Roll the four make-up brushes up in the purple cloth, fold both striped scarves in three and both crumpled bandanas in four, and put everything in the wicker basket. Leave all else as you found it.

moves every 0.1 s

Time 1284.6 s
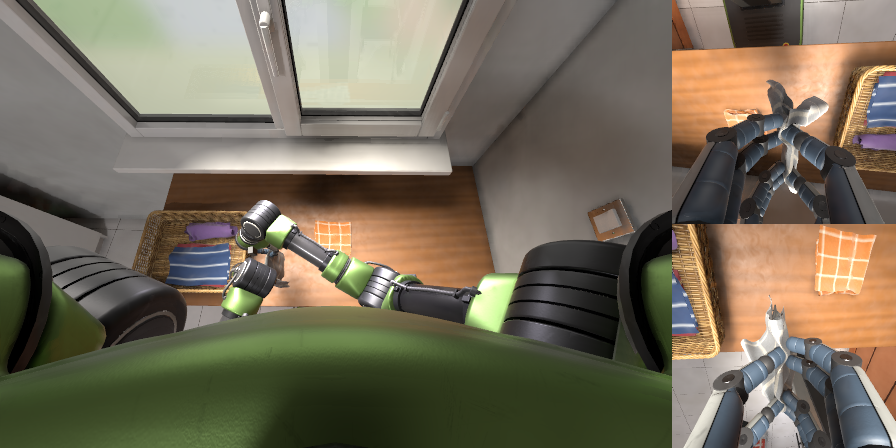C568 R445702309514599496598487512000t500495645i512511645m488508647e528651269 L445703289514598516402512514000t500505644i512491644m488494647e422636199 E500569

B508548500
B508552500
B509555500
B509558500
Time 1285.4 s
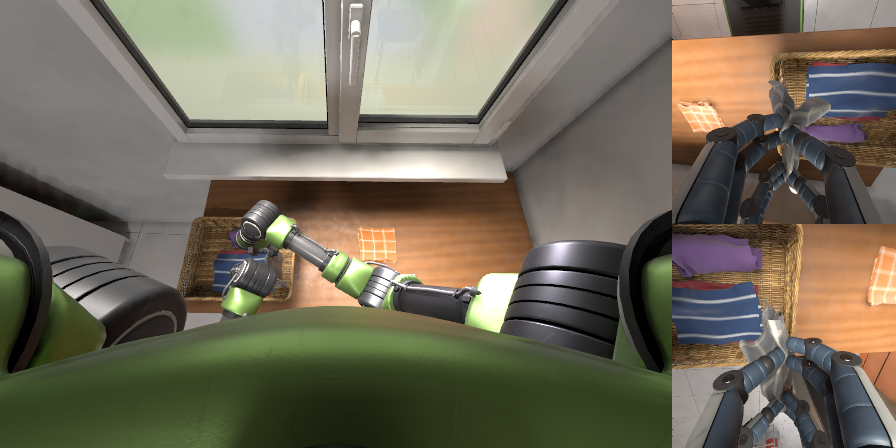C568 R446703309514599496598487512000t500495645i512511645m488508647e529651269 L445703289514598516402512514000t500505644i512491644m488494647e424636199 E500569

B509555500
B508551500
B507546500
B506540500
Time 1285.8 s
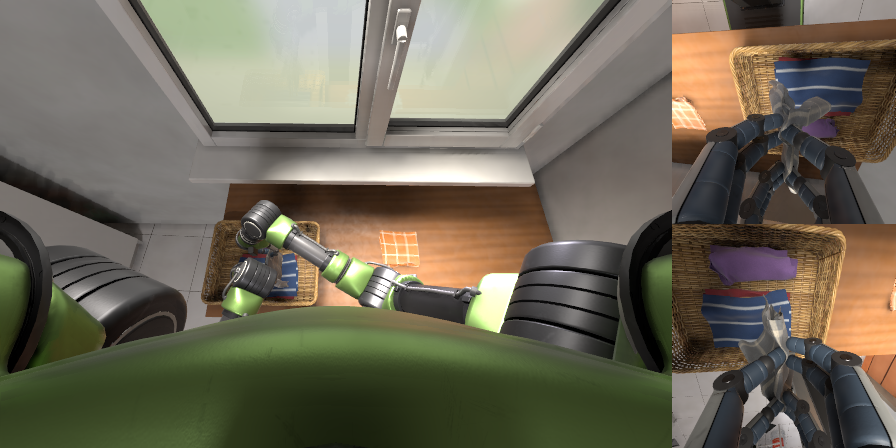C569 R446703309514599496598487512000t500495645i512511645m488508647e530651268 L446703289514598516402512514000t500505644i512491644m488494647e424636198 E500569

B505534500
L503499499 B505527500
B503520500
B502512500
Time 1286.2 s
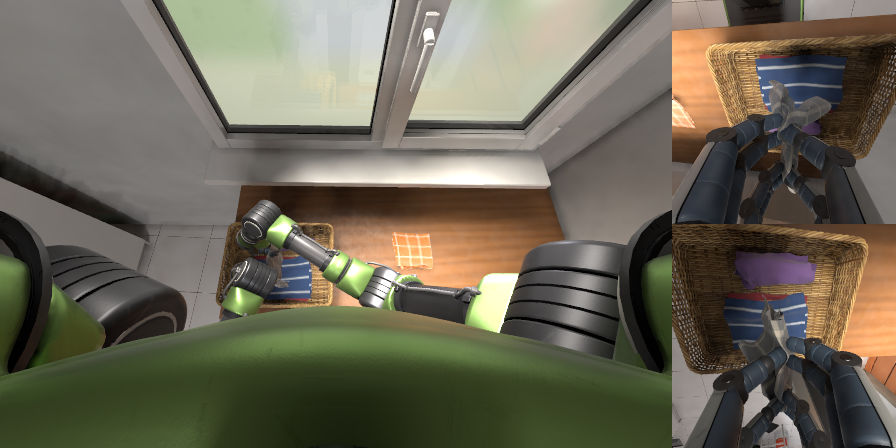C569 R446703309514599496598486512000t500495645i512511645m488508647e531651269 L446703289514598516402512514000t500505644i512491644m488494647e424636199 E500569

hold
hold
B500500500
hold
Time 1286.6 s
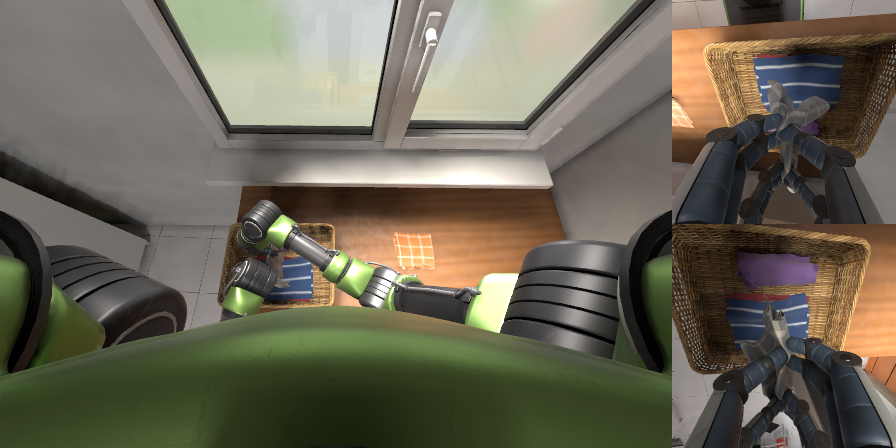C568 R446703309514599496598487512000t500495645i512511645m488508647e529651269 L445703290514598516402512514000t500505644i512491644m488494647e422636199 E500569

hold
hold
hold
hold
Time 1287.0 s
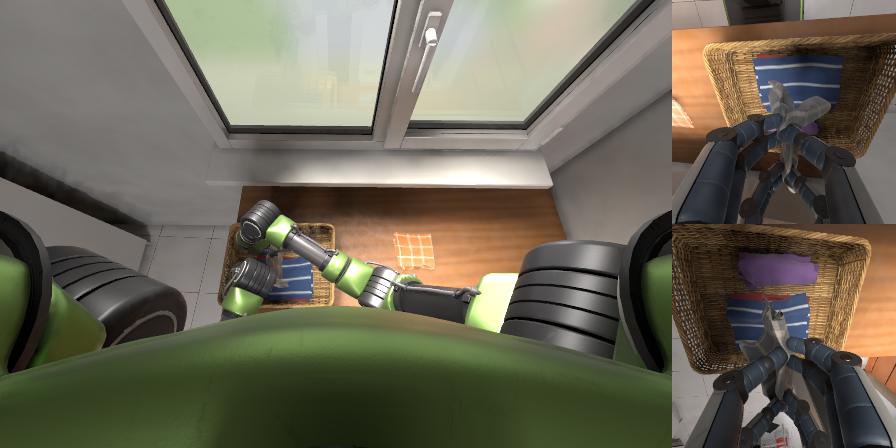C568 R446703309514599496598486512000t500495645i512511645m488508647e529651269 L445703289514598516402512514000t500505644i512491644m488494647e424636198 E500569

hold
hold
hold
hold
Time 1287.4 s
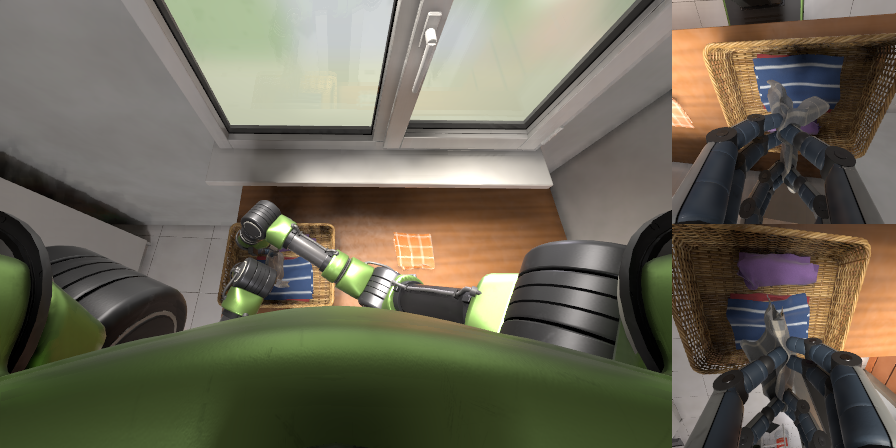C568 R445703309514599496598487512000t500495645i512511645m488508647e529651269 L445703289514598516402512514000t500505644i512491644m488494647e423636199 E500569

hold
hold
hold
R497500499 L497500499
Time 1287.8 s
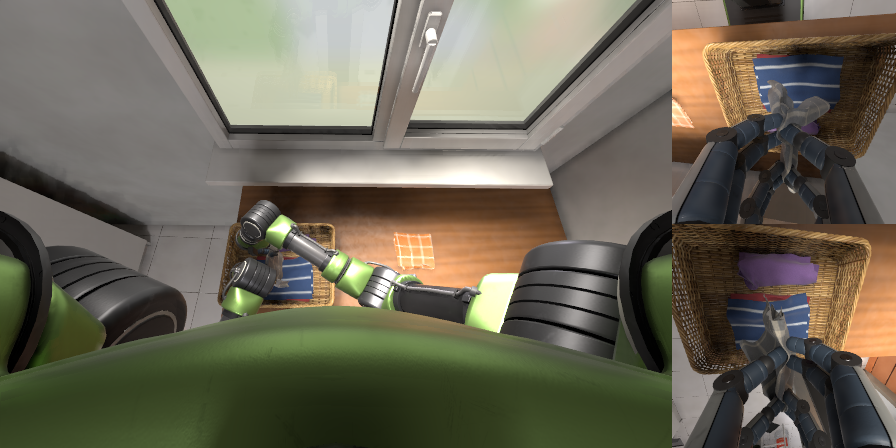C568 R445703309514599496598487512000t500495645i512511645m488508647e529651269 L445703289514598516402512514000t500505644i512491644m488494647e423636198 E500569

R492501498500500501500 L492501498500500501500
R485502498500500502500 L485503498500500502500
R479504497500500503500 L480504497500500503500
R476507497500500503500 L477506497500500503500
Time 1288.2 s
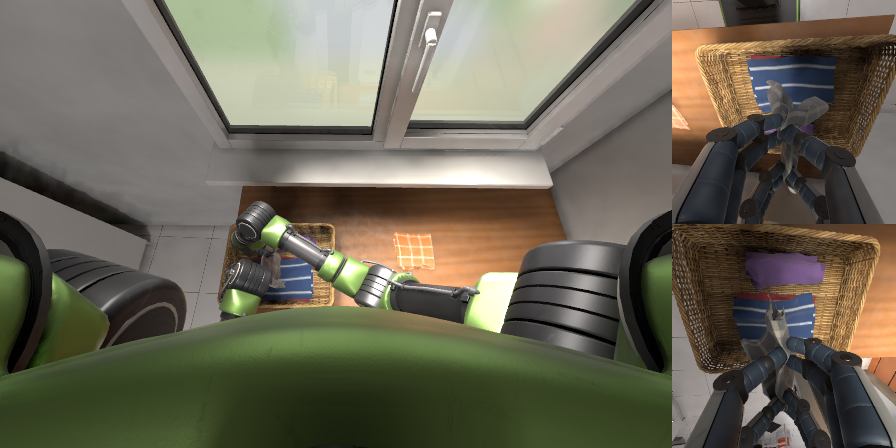C568 R441704308512599496599488512000t500495645i512511645m488508647e526650270 L441704289513598516402511514000t500505644i512491644m488494647e431635195 E500569

R475509497500500504500 L477508497499500504500
R477511497499500504500 L478510497499500504500
R479511498499500504500 L479512498500500504500
R482513498500500504500 L482513498500500504500
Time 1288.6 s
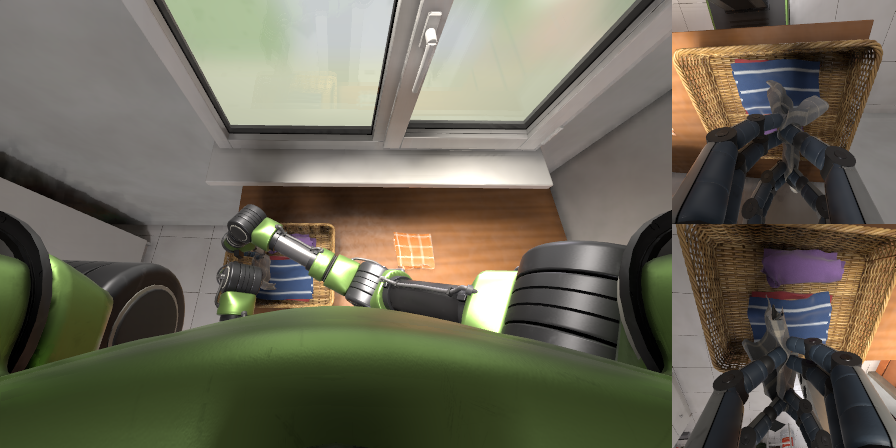C568 R432707307509600495599492512000t500495645i512511645m488508647e521648272 L433707288509599515401507514000t500505644i512491644m488494647e445635193 E500569

R484513498500500504500 L485514498500500504500
R488515498500500504500 L488514498499500504500
R491515499500500504500 L491515499499499504500
R494517499499500503500 L494517499
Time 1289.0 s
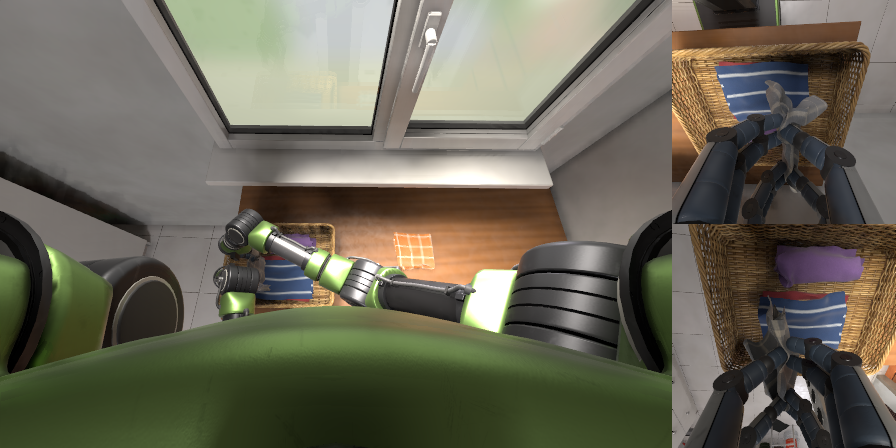C568 R427712307505600495599496512000t500495645i512511645m488508647e518646273 L428712288505599514401503514000t500505644i512491644m488494647e451636195 E500569

R496520500499500503500m500483492 L496520499500500503500
R497523500499500503500 L497523500500500503500
R499525499 L498524500499500503500
R500524499499500502500 L499524500
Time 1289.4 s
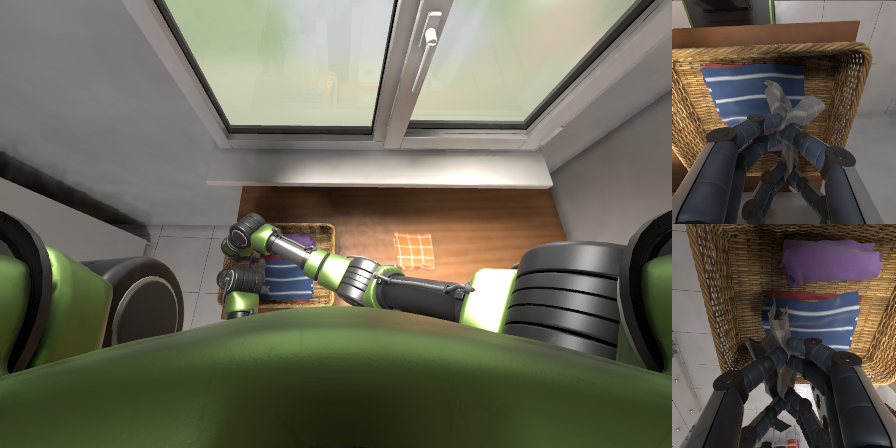C568 R425720307502600494599499512000t500495645i512511645m488508647e517645274 L426720288501599513401500514000t500505644i512491644m488494647e450637197 E500569

R501523500499501502500 L501523499499500502500
R505521500 L505521499
R510519500 L509519499
R516517499500500501500 L515518499
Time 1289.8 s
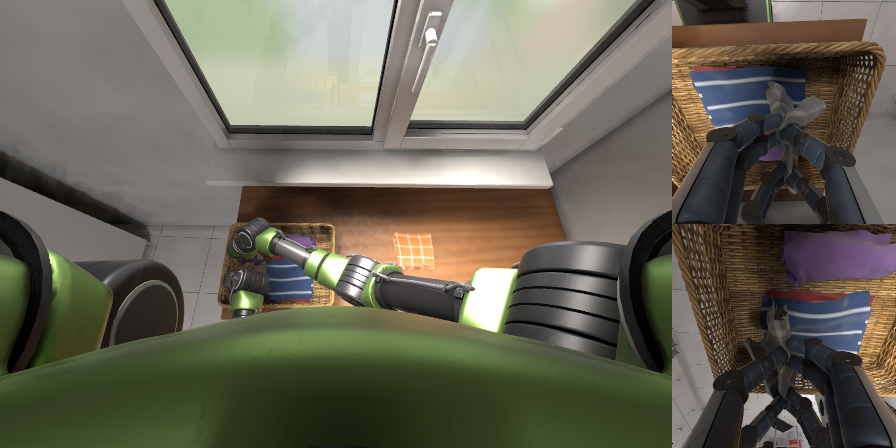C569 R426728307500600493599501512000t500495645i512511645m488508647e516645274 L427728288500599512401498514000t500504644i512491644m488494647e446639199 E500569

R520516499 L519517499
R522516500 L522515499
R522515500 L523514500
R522513500500500501500 L522514500
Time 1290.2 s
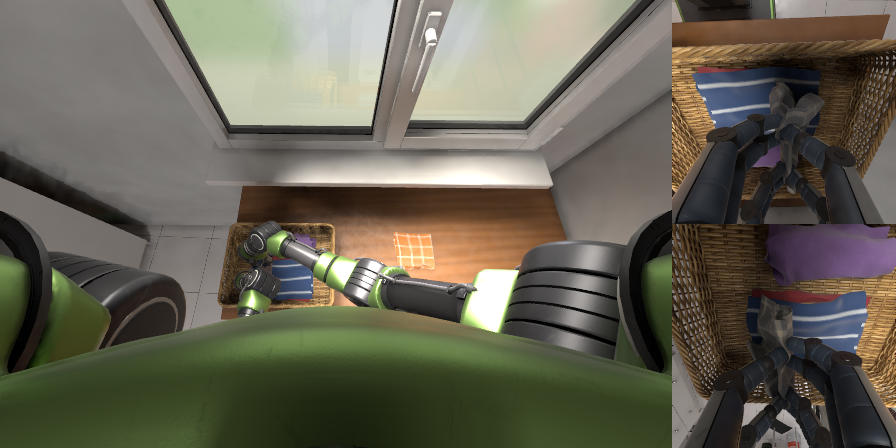C568 R433733307500600493599501512000t500495645i512511645m488508647e521647273 L433733288500599513401498514000t500504644i512491644m488494647e432641203 E500569

R522513499 L522513500
R523512499500500502500 L522512499500500501500
R523512499 L523511499
R523511500501500502500 L523511499
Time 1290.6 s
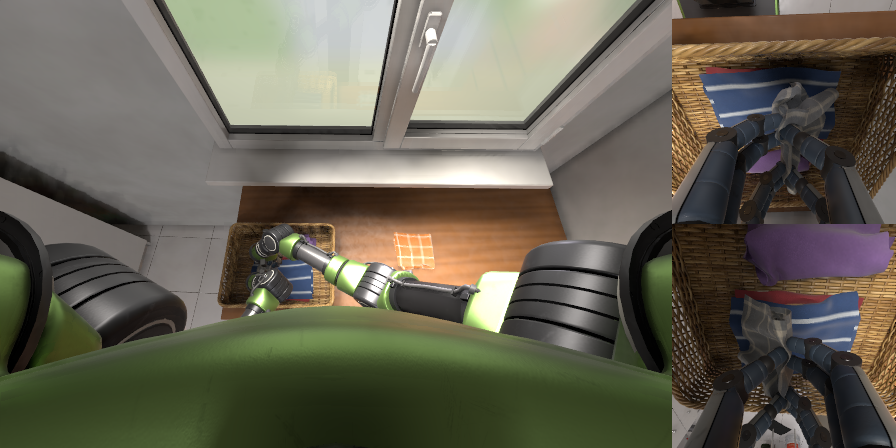C568 R440738307498600493599503512000t500495645i512511645m488508647e527650271 L441738288499599513401497514000t500504644i512491644m488494647e422643212 E500569

R522511500500500502500 L523511499
R523512499500500502500 L523511499
R522512499500500502500 L523512499
R523512499 L522512499
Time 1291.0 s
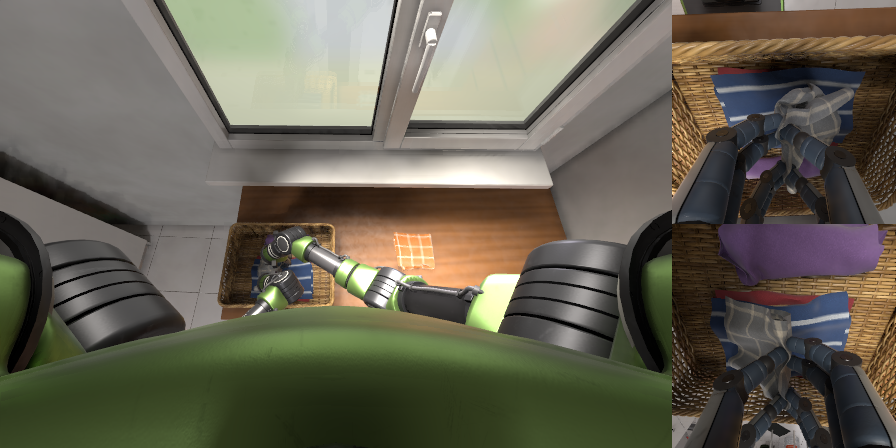C569 R448742307496600493599505512000t500495645i512511645m488508647e533652268 L448742288498599513401497514000t500504644i512491644m488494647e417646221 E500569

R522512500500500502500 L522512500
R521512500 L521512499
R519511500500500502500 L519511499
R516509499 L516509499
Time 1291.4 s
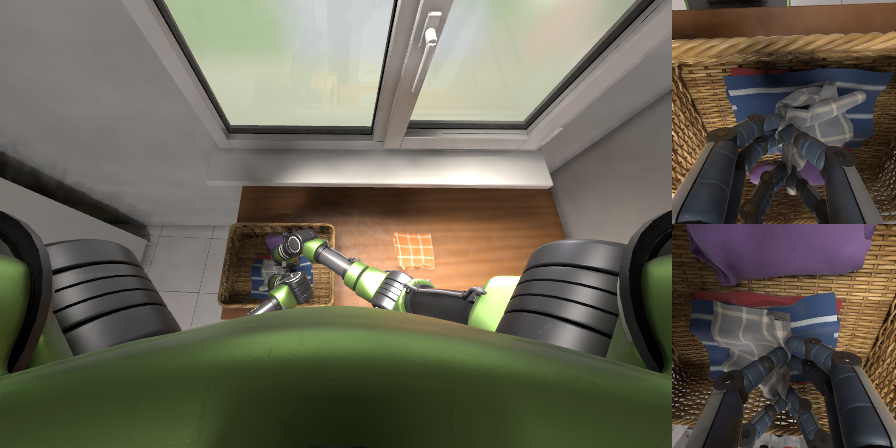C569 R454746307494600493599507512000t500495645i512511645m488508647e537654267 L455746288499599513401497514000t500504644i512491644m488494647e417649229 E500569

R512507499 L512506499
L507504499
R504502499 L504501500500500500500
hold
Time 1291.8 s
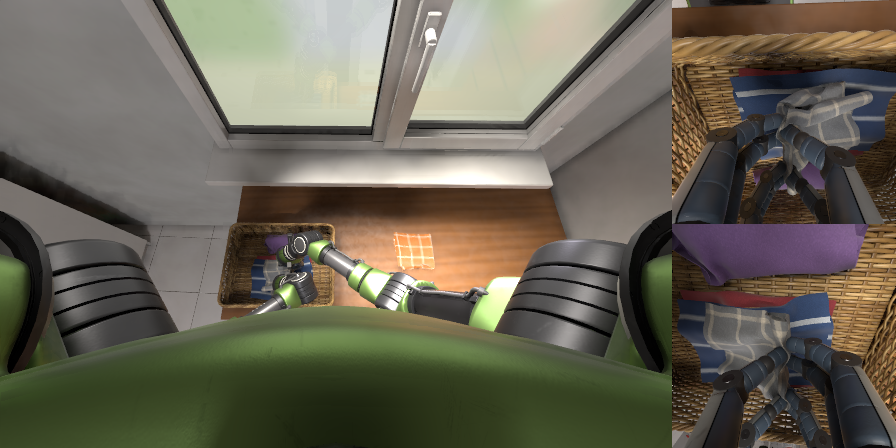C569 R457748307493600493599508512000t500495645i512511645m488508647e539654266 L458748288499599513401497514000t500504644i512491644m488494647e418650232 E500569

hold
hold
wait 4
R503501499500500501500 L503501499500500501500
R506503499 L505503499
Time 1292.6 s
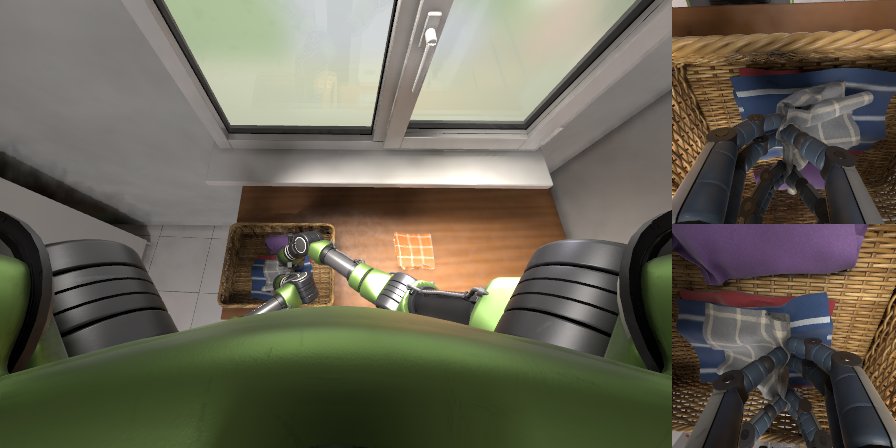C569 R457748307493599493599508512000t500495645i512511645m488508647e539654266 L458748288498599513401497514000t500504644i512491644m488494647e418650232 E500569

R510505499500500502500 L509506499
R512507500 L512508499500500501500
R515509500501500502500 L515510499501500502500
R516511500500500503500 L516511499
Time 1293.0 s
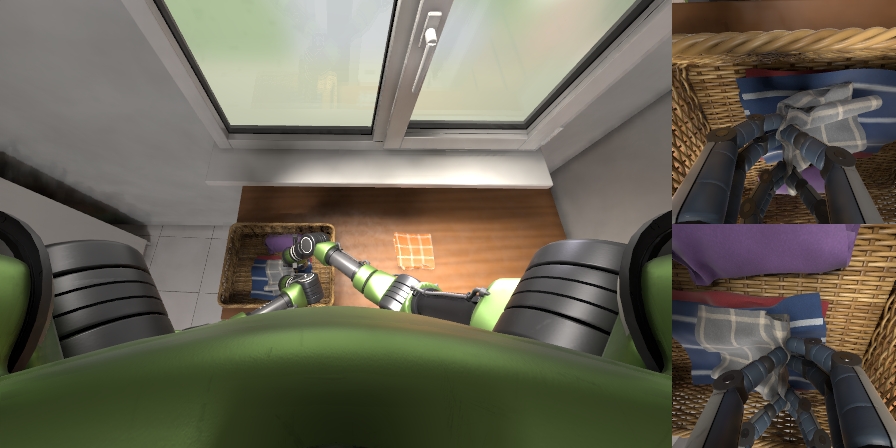C569 R462751307491599493599510512000t500495645i512511645m488508647e541655265 L462751288496599513401495514000t500504644i512491644m488494647e420651236 E500569

R517512499500500503500 L517511499500500502500
R516512499500500503500 L517511500
R516512499 L517511500
R516512499500500502500 L516512499500500501500
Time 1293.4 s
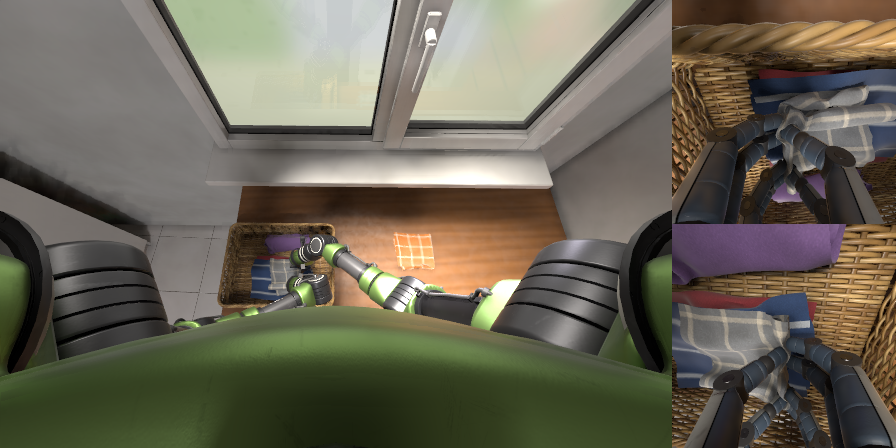C569 R467755307488599493598513512000t500495645i512511645m488508647e544655264 L468755288495599513401493514000t500504644i512491644m488494647e425653241 E500569

R516511500 L516511499500500502500
R515510499 L514510499
R512509499501500501500 L512508499
R509507499 L509507499
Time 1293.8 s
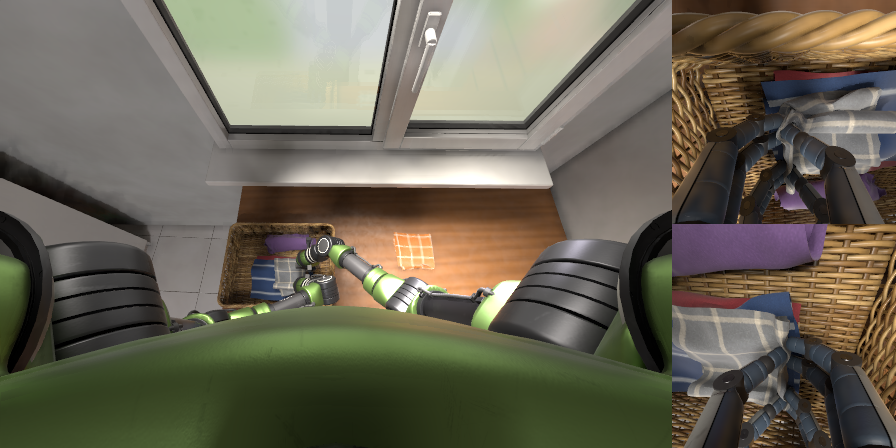C569 R471759307486599493598514512000t500495645i512511645m488508647e545655263 L472759288493599513401491514000t500504644i512491644m488494647e430655246 E500569

hold
hold
hold
hold
R501499500 L501499499
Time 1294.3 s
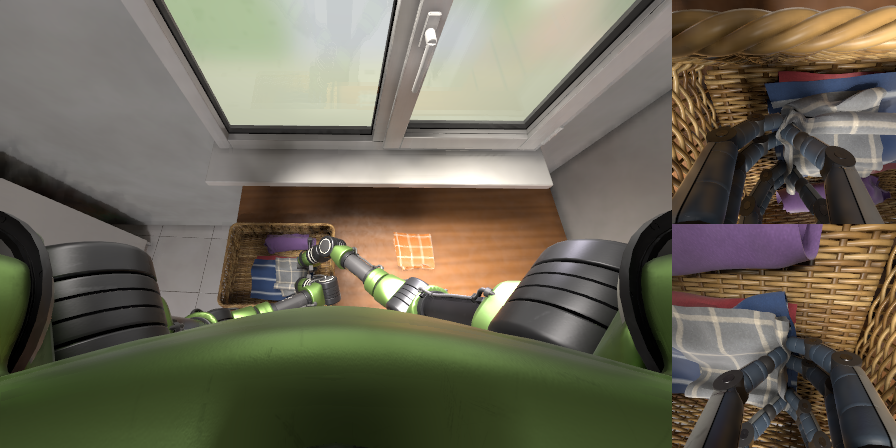C569 R472759307486599493598515512000t500495645i512511645m488508647e546655263 L473759288493599513401492514000t500504644i512491644m488494647e432655247 E500569

R502498500t500513492i500491496m500488494 L501498499t500488493i500506497m500512494
R502496500t500497498i500502499m500502498 L502497499t500504499i500496500m500497498
R502495500t500483500i500511501m500513500 L502496499t500518501i500487502m500485500
R501494500t500480501i500513501m500516500 L501495499t500521502i500485502m500482500
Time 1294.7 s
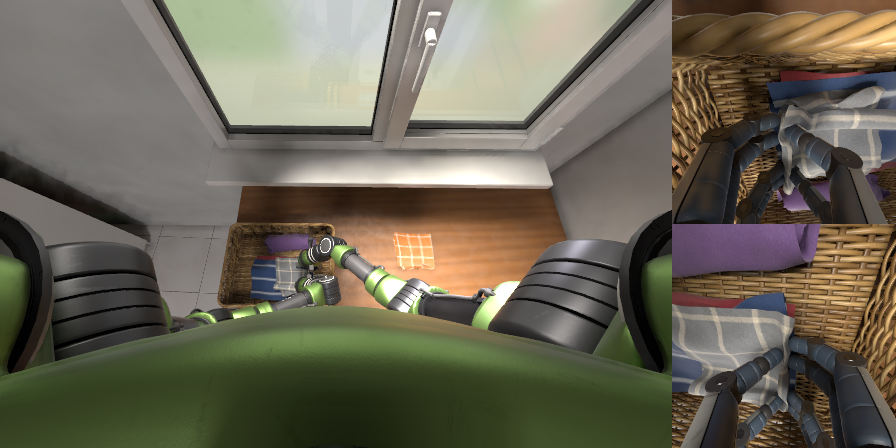C569 R473758307486599494598515512012t500486644i512516645m488514646e546655262 L473758288493599513401491514012t500514644i512484645m488486646e431655246 E500569

R501494499500500499500m500514501 L501494499500500499500t500518502
R500494499500500498500 L500493499t500508501i500495501m500493500
R499493500t500498500m500502500 L499492498500500499500t500502500
R498490500500500497500 L498490498500500498500
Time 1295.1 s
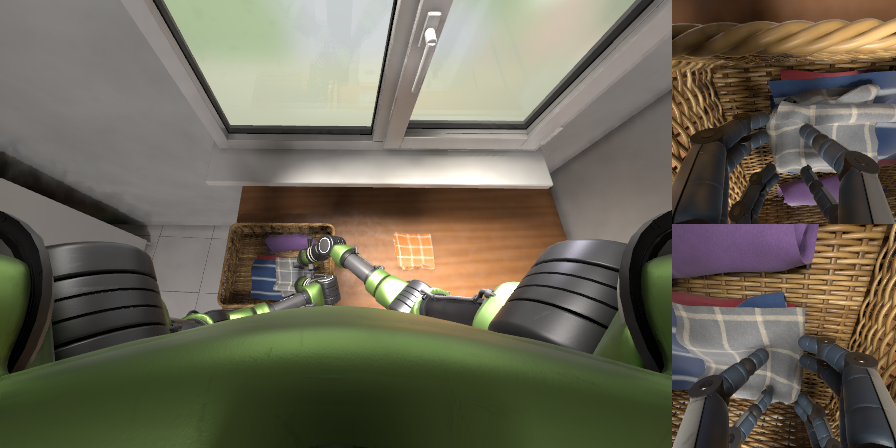C569 R473756307488599493598513512032t500475645i512524646m488524646e547656261 L473756287495599513401493514033t500526646i512476647m488476646e430655246 E500569

R497487500500500496500 L497487498500500498500
R495483500500500495500 L495483498501500496500
R493480500500500495500 L493480498501500496500
R491477501500500494500 L490478498500500496500
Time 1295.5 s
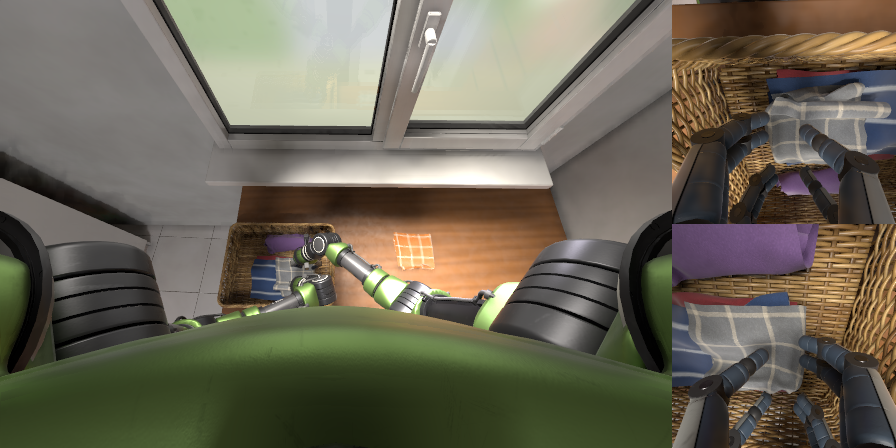C569 R471750307493600493599507512032t500475645i512524646m488524646e547656261 L471750287499599513401497514032t500525646i512476647m488476646e424653242 E500569

R490477501500500494500 L490477498500500496500
R490480501500500495500 L491480498500500496500
R493484500500500496500 L493485498
R496490500 L495491499
